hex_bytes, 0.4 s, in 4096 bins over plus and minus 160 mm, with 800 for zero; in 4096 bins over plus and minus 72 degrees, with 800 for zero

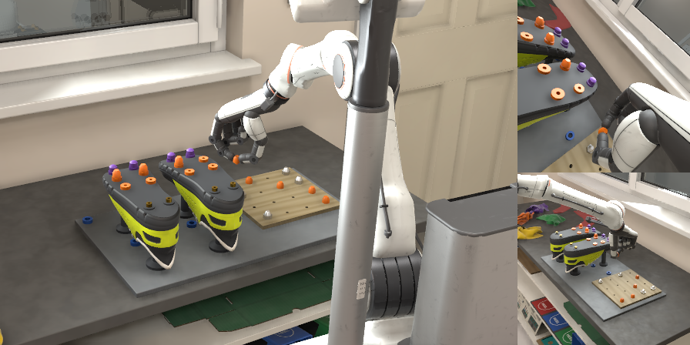R -19 858 1821, -1 100 1, -87 -1 49, 2, tips 25 49 154, 26 82 156, 9 63 90, -15 60 80, -31 60 72. Base. Camera 981, 2 44 90, 100 -4 0

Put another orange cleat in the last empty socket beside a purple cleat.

AFA93459B7FB8037F6FFF800800800800800800800800800800800800800800800800800800
